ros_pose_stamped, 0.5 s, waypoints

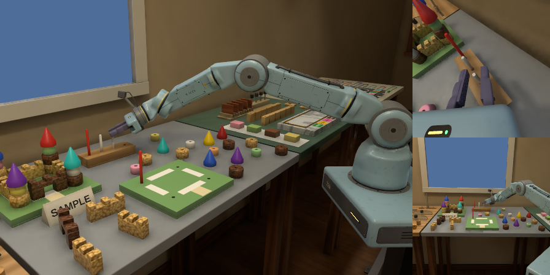R 873 -196 87, 87 27 -41, 29 -96 -2, 22. Camera 609 892 439, -4 -94 -33, -100 4 1
pose: {position: {x: 0.8731, y: -0.1959, z: 0.0866}, orientation: {x: -0.832, y: -0.120, z: -0.535, w: 0.087}}
gripper: {position: 0.0225}

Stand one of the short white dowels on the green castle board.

pose: {position: {x: 0.8708, y: -0.1887, z: 0.0580}, orientation: {x: -0.832, y: -0.119, z: -0.535, w: 0.087}}
gripper: {position: 0.0004}
